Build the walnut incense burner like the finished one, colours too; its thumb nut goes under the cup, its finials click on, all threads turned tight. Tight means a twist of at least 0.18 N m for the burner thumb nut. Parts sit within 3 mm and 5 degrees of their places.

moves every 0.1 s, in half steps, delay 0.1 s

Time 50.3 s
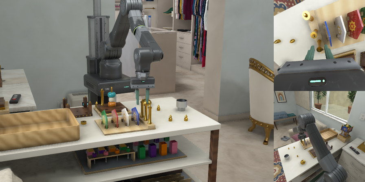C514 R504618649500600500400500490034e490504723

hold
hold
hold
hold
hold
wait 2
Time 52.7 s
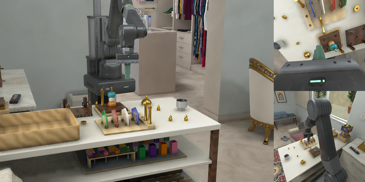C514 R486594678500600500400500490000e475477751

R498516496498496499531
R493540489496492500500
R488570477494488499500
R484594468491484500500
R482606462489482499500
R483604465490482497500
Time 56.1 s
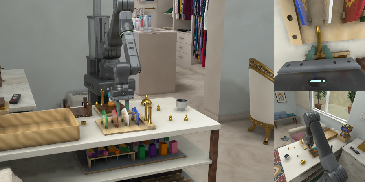C514 R480638667503599490406500467031e480501722

hold
hold
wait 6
R500478500
R499454502
R499434506503494502500
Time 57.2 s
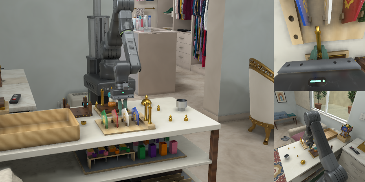C514 R480635666503599490406500467013e480500722

R500424512513486505500
R500426521531470515500
R497438533545454526500
R494454535550446533500
R492468534547444538500
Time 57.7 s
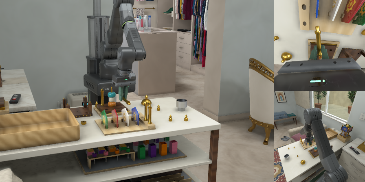C514 R479618672489598514418499443013e480494729

R490478534544444544500
R489482531540444548500
R488486525534446554500
R489488524527446557500
R491492520520444558500
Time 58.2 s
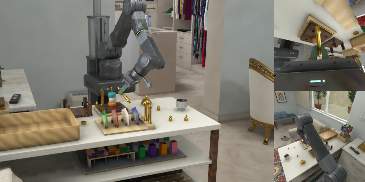C514 R476612679437572528458499409013e495504725

R493492517516444557500
R494494515509444561500
R496498511503446559500
R500502509497452554500
R501504507494460543500
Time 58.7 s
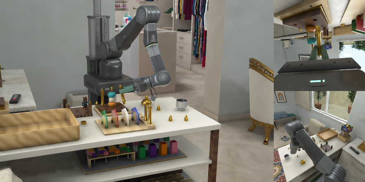C514 R475611683403524491510500400013e512515727

R500506504494474527500
R498506503498488512500
R499502502500496504500
R499500502499498502500
hold
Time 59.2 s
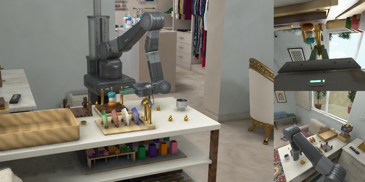C514 R476612684404505473527500404013e519523726

hold
hold
hold
R497498501
R496498500
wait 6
R498506503501500498500
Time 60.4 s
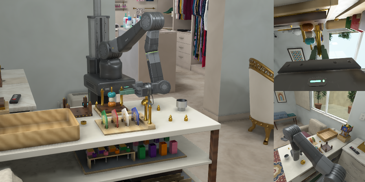C514 R475612683404505473527500404013e518523726

R498512503502500497500
R499514502500500496500
R497514501
R497516501
R499516502
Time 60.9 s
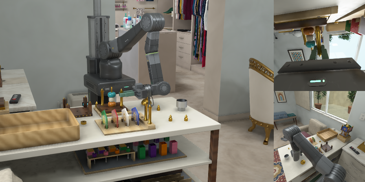C514 R475616684404508473527500404013e519525725

R499514502
R499508502
R499504502
hold
hold
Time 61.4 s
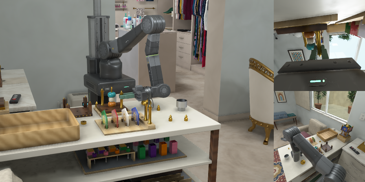C514 R475618684404507473527500404013e520528724

hold
R497504501501500498500
hold
hold
R499504502501500498517
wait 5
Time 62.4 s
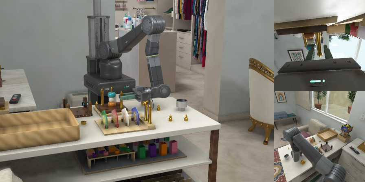C514 R475619684404508473527500404030e520528724

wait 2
R497498501
hold
R499488502
R499468502
R501442498499502497504
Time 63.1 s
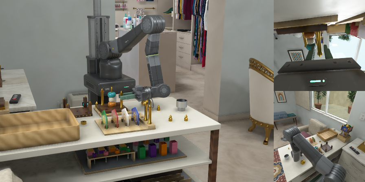C514 R475618684404508473527500404030e520527724

R504418493502506492500
R512424479505516475500
R526454458506532453500
R539482439508540438500
R545496433505542431500
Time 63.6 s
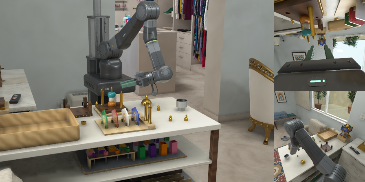C514 R478602679405527487514499401034e511510730

R549502434497542432500
R552506433491542431500
R553510431486542432500
R552510428480544434500
R553512427477542436500
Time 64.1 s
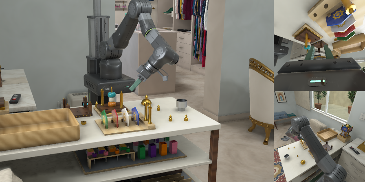C514 R492603660442580516473500404034e500508725

R554512425473542439500
R549512434472538447500
R537512447474528460500
R524510465481520473500
R512510484490512485500
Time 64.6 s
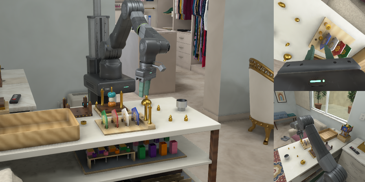C514 R506606640494600506442501419034e491508720

R506508494494504494500
hold
R499500502500500500500
hold
hold
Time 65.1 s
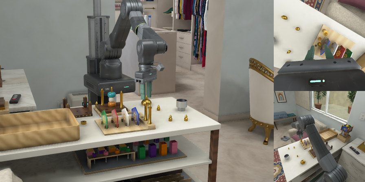C514 R508607638501600501438501422034e490508719

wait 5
R500498504
hold
R501498503
hold
hold
R499512502499502502500
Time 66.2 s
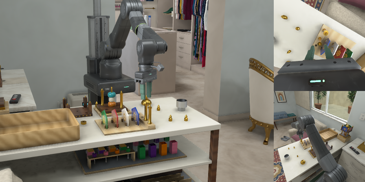C514 R508608638501600501438502422034e490508719

R500526500496504502500
R502538501
R501540503
R499534502
R499522502
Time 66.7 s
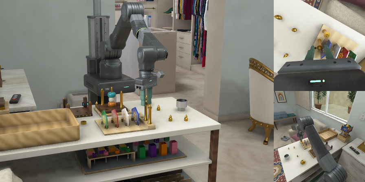C514 R508616638500600500436500423034e492511718

hold
hold
R499498502500500500466
hold
hold
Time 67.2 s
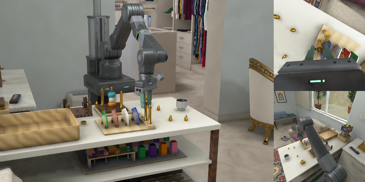C514 R508618638500600500436500423032e492512717

hold
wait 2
R501478503
R500456504
R490434517
R479422537
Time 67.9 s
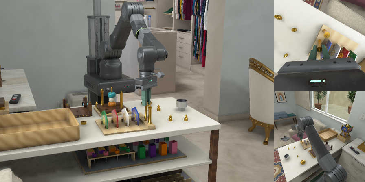C514 R508614638500600499436500423018e492510718

R465414561
R454418582
R446428596
R442440603
R440452606
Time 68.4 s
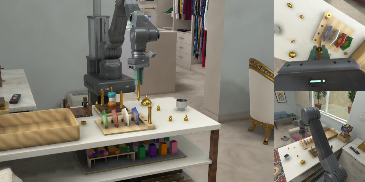C514 R498593655500600499436499423018e483489736

R439464611
R437480614
R435496615
R438524610
R445552597
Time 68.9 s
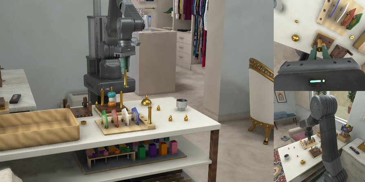C514 R481586685500600499436499423018e471473760

R457578575
R471590550
R486580529
R495560513
R497536505
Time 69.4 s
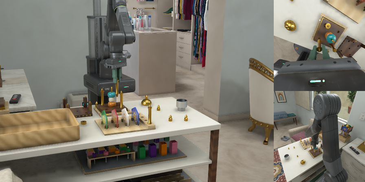C514 R471605703500600500436500423018e470473759

R499520502
hold
hold
hold
hold
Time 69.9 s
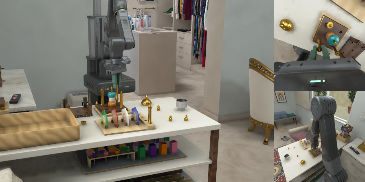C514 R471611703500600500436500423018e471475754

R499506502
R501514503500498500500
R501518503
R499516502
R499514502
R501514503
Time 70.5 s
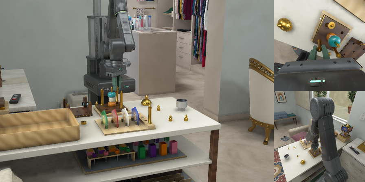C514 R471614703500600500437500422018e472477751

R501514503
R499510502
hold
hold
R499502502502500501512
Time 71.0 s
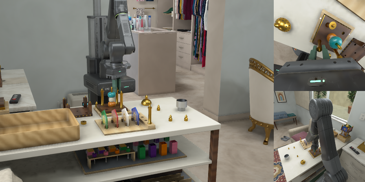C514 R471617703500600500437500422018e473478749

hold
hold
hold
hold
hold
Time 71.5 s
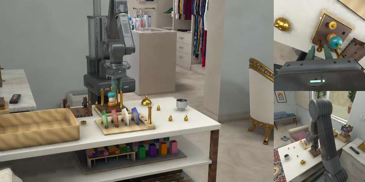C514 R470618703500600500437500422030e473478749

R501478503
R503454499500500500504
R511428481498502499500
R522418457498506499500
R541434424500508500500
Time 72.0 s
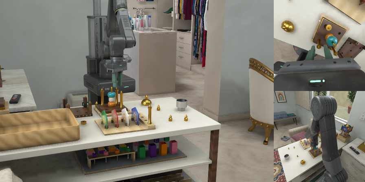C514 R472606700500600500436500423030e471475755

R557462396500510500500
R566486381500512500500
R565498378500512500500
R564504380500512500500
R563508382498512499500
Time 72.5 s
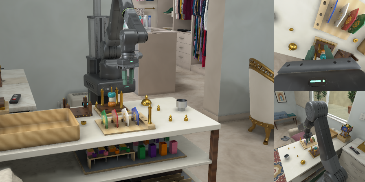C514 R488599670500600500428500430034e477481745

R563512382498512499500
R562514383498512499500
R563518386498512499500
R558522395498510499500
R546520416498508499500
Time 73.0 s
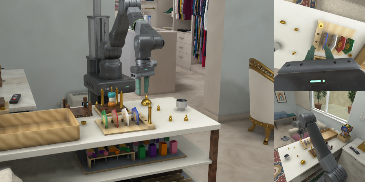C514 R505603638500600501421500439034e488503723

R532516440498506499500
R517512466
R507508483498502499500
R503502495
hold
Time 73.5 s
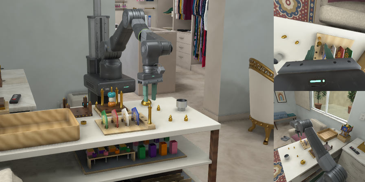C514 R512607626500600500418500442034e493519713

hold
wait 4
R499512502
R499528502
R499540502
R499542502
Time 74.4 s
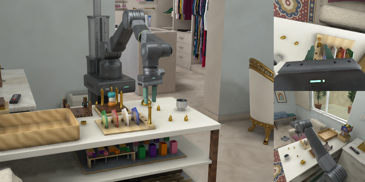C514 R512610626500600500419500442034e493521712

R499534502
R499522502
R499508502
hold
hold
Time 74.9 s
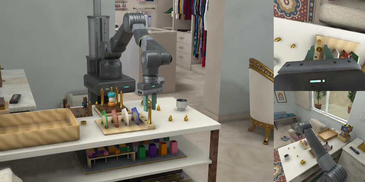C514 R512618626500600500419500442034e494524710

R499498502500500500466
hold
hold
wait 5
R501478503
R500456504
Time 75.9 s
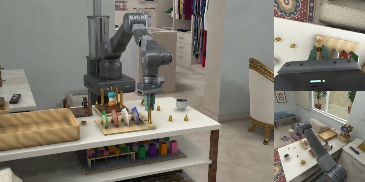C514 R512618626500600500419500442018e494524710

R493428508
R483412518
R458408541
R435420566
R416448583
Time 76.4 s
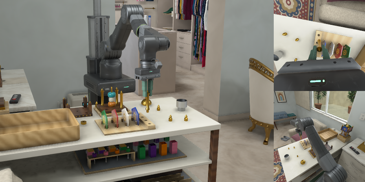C514 R507600630500600500419500442018e490511717

R407478590
R406502592
R406516592
R408528593
R410536589
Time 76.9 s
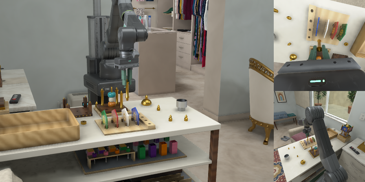C514 R483595654501600500419500442018e476489734

R416544583
R424546577
R443542560
R462534538
R479524520
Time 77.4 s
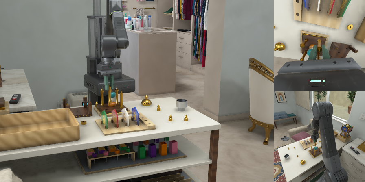C514 R462607675501600500419500442018e467482740

R491514511
R497506505
hold
hold
hold
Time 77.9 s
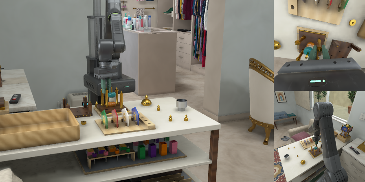C514 R458611677500600500419500442018e466483739

R501504503
R501512503499498502500
R501516503
R501514503
R499514502
R499516502
